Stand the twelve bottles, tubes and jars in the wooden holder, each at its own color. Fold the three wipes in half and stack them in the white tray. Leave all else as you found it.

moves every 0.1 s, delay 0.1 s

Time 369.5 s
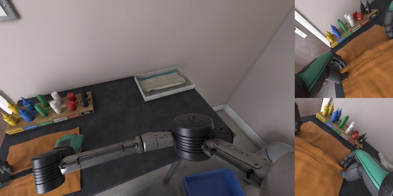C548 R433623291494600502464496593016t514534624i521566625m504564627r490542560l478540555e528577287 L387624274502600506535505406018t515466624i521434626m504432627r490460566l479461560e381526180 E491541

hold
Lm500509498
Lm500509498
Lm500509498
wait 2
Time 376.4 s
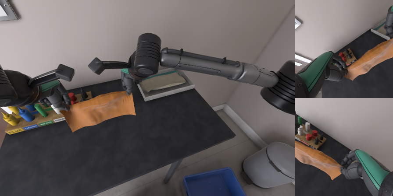C548 R486582332491600499466498594000t517544623i522557623m505553623r490542560l478540555e583547299 L440582315507600505534502406000t517456622i521442623m504446624r490460566l479461560e375546240 E491541

R531499510 L531499511503500501500
R531499511502500500500 L531500511502500501500
R531500511503500501500 L530499511502500501500e520508533
R532499510503500501500 L530499511503500501500e521506531
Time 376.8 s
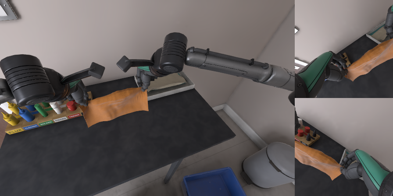C548 R499582337490600503466494594000t517544623i522557623m505553623r490542560l478540555e595546293 L453582320505600508534506406000t516456622i521442623m504446624r490460566l479461560e383551254 E491541

R532499510502500501500 L531499510503500501500e522506529
R531499510502500501500 L531499510503500501500
R531500510503500501500 L531499511503500501500
R531500510503500501500 L531500511503500501500
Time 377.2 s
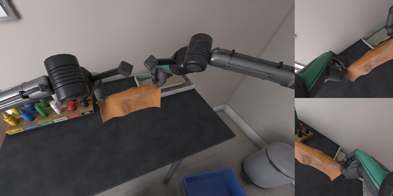C548 R514582342489599507466489594000t517544623i522557623m505553623r490542560l478540555e606545284 L468581325504599513534511406000t516456622i521442623m504446624r490460566l479461560e393554267 E491541

R531499511503501501500 L530500511503500501500
R530499512503501501500 L530499513503500501500
R530499514503500501500 L529499514504501501500e526499520
R529499516504500501500 L528498516504500501500e525497519
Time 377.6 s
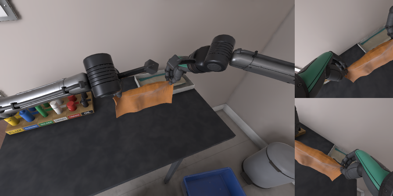C548 R526581348487599511467485593000t517544623i522557623m505553623r490542560l478540555e613543275 L480581331502598517533516407000t516456622i521442623m504446624r490460566l479461560e405555276 E491541

R528499517505500502500 L527499517505500501500e526497517
R527499518505500502500 L526499518505500501500
R527499518505500502500 L526499519505500502500
R526499519505500502500 L526499519505500502500
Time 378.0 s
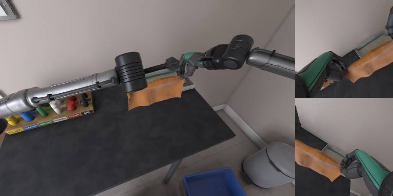C548 R536581355485597518467478592000t517544623i522557623m505553623r490542560l478540555e617541269 L490580338500597523533522408000t516456622i521442623m504446624r490460566l479461560e416554283 E491541

R526500519505500501500 L526499520505500501500
R526500519505500501500 L526499520506500501500
R527499519505501502500 L525499520506500502500
R527499519505501502500 L525499519505501502500i500511495e526493508
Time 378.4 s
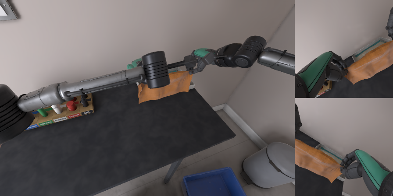C548 R548581364482595525468470590000t517544623i522557623m505553623r490542560l478540555e619540265 L503580348497595531532530410000t516456622i521442623m504446624r490460566l479461560e428553287 E491541

R526499518505500502500 L525498519505501501500
R525499518505500502500 L524499519505500501500
R521499516504500501500 L520499516505500501500
R515499511503500501500 L515499511
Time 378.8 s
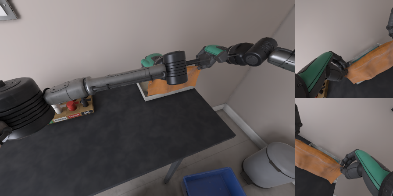C548 R558581372480593531469464588000t517544623i522557623m505553623r490542560l478540555e620540263 L512579355495593537531537412000t517456622i522442623m504446624r490460566l479461560e439551289 E491541

R508499506 L508499507502500500500
R504500502501500500500
R500500500501500500500 L500500500
hold
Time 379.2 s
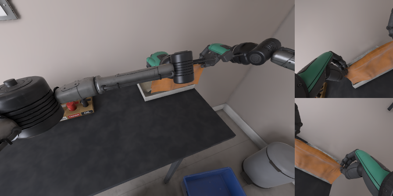C548 R560581373480592532469462587000t517544623i522557623m505553623r490542560l478540555e620540263 L514579356495592538531538413000t517456622i522442623m504446624r490460566l479461560e442551289 E491541

hold
hold
R500499500
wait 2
R499500504 L498499504
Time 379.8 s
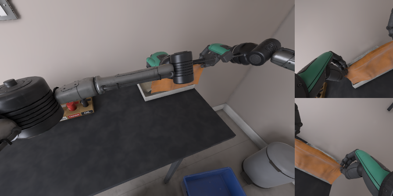C548 R559580373480592533469462587000t517544623i522557623m505553623r490542560l478540555e620540263 L514579356495592538531538413000t517456622i522442623m504446624r490460566l479461560e441551289 E491541

R497500508 L497499508501500500500
R494499515501500500500e494502512 L494499515
R492499521502500501500e491503517 L492500521502500501500
R490499524503500501500 L491499524503500501500
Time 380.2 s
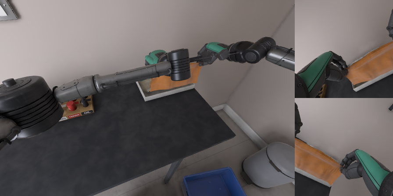C548 R557580380479592534469461587000t517544623i522557623m505553623r490542560l478540555e618541268 L511579363494592540531540414000t517456622i522442623m504446624r490460566l479461560e441550289 E491541

R491500524503500501500 L491499524503500501500
R491499524 L491498524e501494501
R491499524503500500500 L492499523502500501500e502494501
R491499524503500500500 L492499523503500501500e503495501
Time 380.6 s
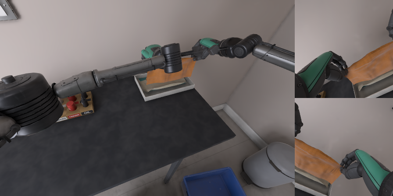C548 R553580389478590537469458585000t517544623i522557623m505553623r490542560l478540555e612544277 L508579372493590542531542415000t517456622i522443623m504446624r490460566l479461560e442549290 E491541

R492499524503500501500 L492499524503500500500e503492502
R492499524 L491498524503500500500e504488502
R491499524503501501500 L491498524503500501500i498511495e506491501
R491498524 L491498524e508495501
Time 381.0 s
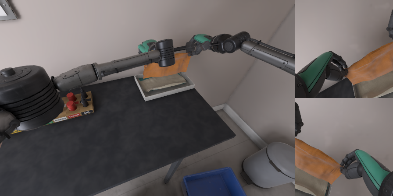C548 R550580400477589540470455584000t517544623i522557623m505553623r490542560l478540555e605546284 L504579383492589546530546416000t517456622i522443623m504446624r490460566l479461560e444545290 E491541

R491500524503500500500 L491500523502500501500e509498500
R491500524503500501500 L491500523503500501500
R492502523 L491501523
R494510519502500500500 L493508520502500500500
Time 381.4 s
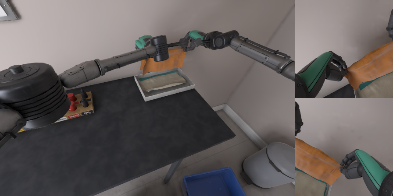C548 R546581410476587542471452583000t517544623i522557623m505553623r490542560l478540555e596547291 L501579393491587548530548418000t516456622i521442623m504446624r490460566l479461560e449544290 E491541

R495516515502500500500 L494514517502500500500
R497522509 L496520510
R499523504 L499522504
R500519501 L499519501
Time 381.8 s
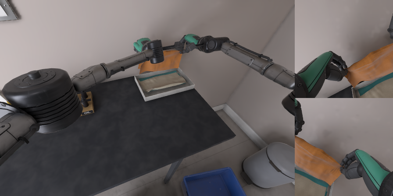C548 R544589414476587544471450582000t517544623i522557623m505553623r490542560l478540555e590551294 L499586398491587549530549418000t516456622i521442623m504446624r490460566l479461560e454547289 E491541

R500513500 L500512500
R500505500 L499506500
hold
hold
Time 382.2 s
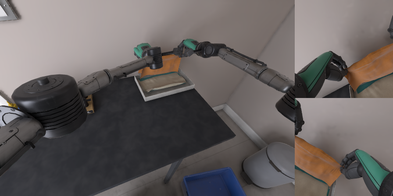C548 R544592415476586544471450582000t517544623i522557623m505553623r490542560l478540555e589553295 L499590398491586549529550418000t516456622i521442623m504446624r490460566l479461560e456549289 E491541

hold
hold
hold
R500503498 L501502497
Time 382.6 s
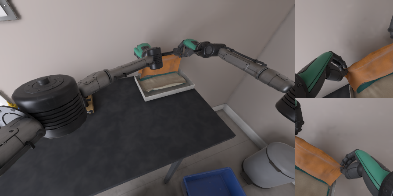C548 R544592415476587544471450582000t517544623i522557623m505553623r490542560l478540555e589553295 L499590398491586549529550418000t516456622i521442623m504446624r490460566l479461560e456549289 E491541

R501506495 L502506495
R502510493 L503510493
R503511492 L503512492
R503512492 L503513491
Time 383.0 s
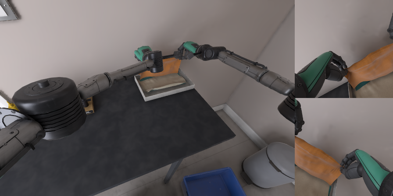C548 R545597412476587544471450582000t517544623i522557623m505553623r490542560l478540555e591554293 L500594396491586549530550418000t516456622i521442623m504446624r490460566l479461560e454551288 E491541

R503512491 L503512491
R503511491e508501495 L503512491500500501500
R503511491e508500495 L504512490
R503511490 L504512490
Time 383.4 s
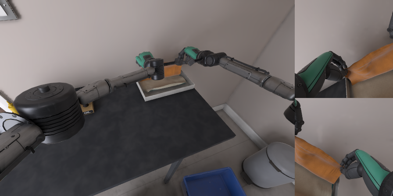C548 R546601409476587544471450582000t517544623i522557623m505553623r490542560l478540555e594555291 L501599392490586550529550419000t516456622i521442623m504446624r490460566l479461560e453554288 E491541

R504510490 L503511490
R504510490 L503511490
R503510490 L503511489
R504511489 L504511489
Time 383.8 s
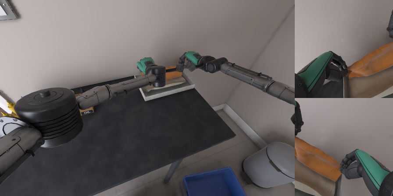C548 R548605405476586544471450582000t517544623i522557623m505553623r490542560l478540555e597557288 L503603388490586550529550419000t516456622i521442623m504446624r490460566l479461560e452557287 E491541

R503510489 L504511490
R504509489 L504511490
R504509488 L503511489
R504509488 L503511489
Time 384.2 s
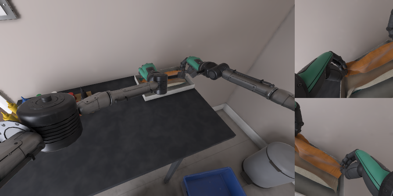C548 R550610399476586544471450582000t517544623i522557623m505553623r490542560l478540555e600559284 L505609383490586550529550419000t516456622i521442623m504446624r490460566l479461560e451560286 E491541

R503509489499499500500 L504510489499500500500
R504509489498499499500 L504510489498500499500e499510495
R504508489497500499500 L504509489497500499500
R503507489497500499500 L503507490497500499500
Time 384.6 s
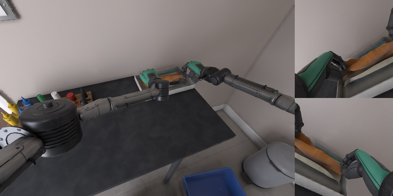C548 R551614395476588542470453583000t517544623i522557623m505553623r490542560l478540555e603560281 L506613379491588547530548417000t516456622i521442623m504446624r490460566l479461560e450564284 E491541

R502504492498500499500 L503505492497500499500
R502502496 L502503495
hold
hold
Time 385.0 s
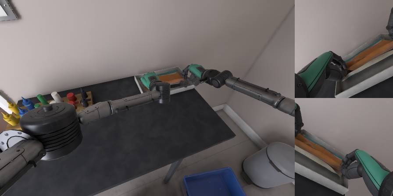C548 R552615393477589540470454584000t517544623i522557623m505553623r490542560l478540555e604561280 L507615377492589545530545416000t516456622i521442623m504446624r490460566l479461560e450564284 E491541

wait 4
R500500499 L500500500
R500501499498500499500 L500501500499500499500
R500501498496500499500 L500502499497500498500
R500501498495501499500 L500502498496501498500
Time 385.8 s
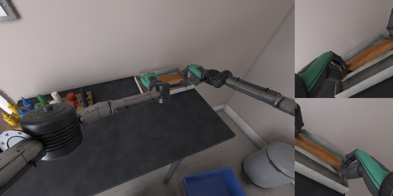C548 R552616393478590538469457585000t517544623i522557623m505553623r490542560l478540555e604560280 L507615377493590543531543415000t516456622i521442623m504446624r490460566l479461560e450564284 E491541

R500502497495501498500 L500502498496501498500
L500501499497500499500
hold
hold
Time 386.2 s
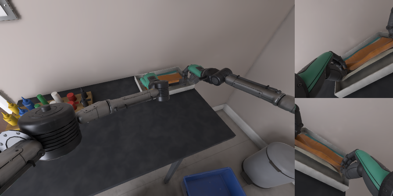C548 R552616392480592534469461587000t517544623i522557623m505553623r490542560l478540555e604559281 L507616376495592540531539413000t516456622i521442623m504446624r490460566l479461560e450564284 E491541

R500500500
Rt498490502i499504502m499508502
Ri498510502m500506500
Rm500506500
Ri499509501m500507500
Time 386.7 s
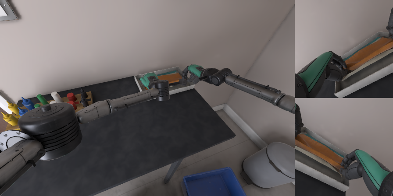C548 R552616392480592534469461587010t515536624i521563625m504559624r490542560l478540555e603559281 L507616376494592540531539413000t516456622i521442623m504446624r490460566l479461560e450564284 E491541

Ri500510501m500508501
Ri501510501m500508501
Ri501510501m500509501
Ri500509500m500509501
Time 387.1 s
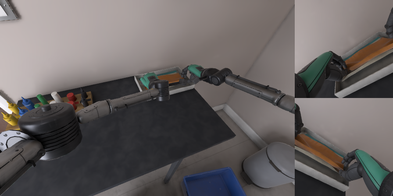C548 R552616392480592534469461587023t515534625i521575626m504568625r490542560l478540555e603559281 L507616376494592540531539413000t516456622i521442623m504446624r490460566l479461560e450564284 E491541

Ri500508500m500509501
Ri500505499m500509500
hold
hold
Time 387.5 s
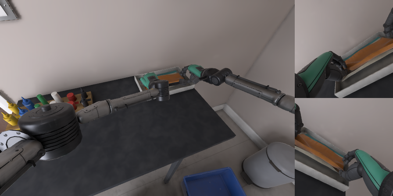C548 R552616392480592534469461587033t515534625i521584625m504579625r490542560l478540555e603559281 L507616376494592540531539413000t516456622i521442623m504446624r490460566l479461560e450564284 E491541

hold
Lt499510502i500497502m500492501
Li500490502m500494500
Lm500494500
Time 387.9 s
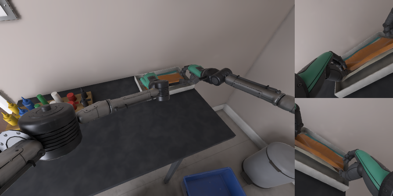C548 R552616392480592534469461587034t515534625i521584625m504582625r490542560l478540555e603559281 L507616376494592540531539413006t516462624i521440624m504441624r490460566l479461560e450564284 E491541

Li500491501m500493500
Li500490501m500492500
Li500490501m500492501
Li500490500m500491501
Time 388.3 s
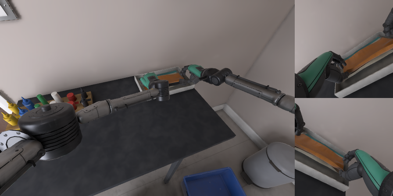C548 R552616392480592534469461587034t515534625i521584625m504582625r490542560l478540555e603559281 L507616376494592540531539413022t515466624i521426626m504432624r490460566l479461560e450564284 E491541

Li500491500m500491501
Li500493500m500491501
Lm500492500
hold
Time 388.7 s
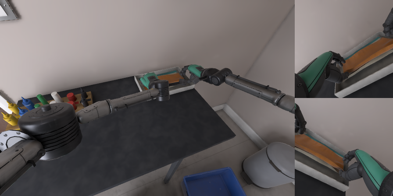C548 R552616392480592534469461587034t515534625i521584625m504582625r490542560l478540555e603559281 L507616376494592540531539413032t515466624i521417626m504421626r490460566l479461560e450564284 E491541

hold
R500495499499500500500 L500496499499500500500
R500490499498500500500 L500490499498500499500
R501484499497500499500 L501483499497500499500
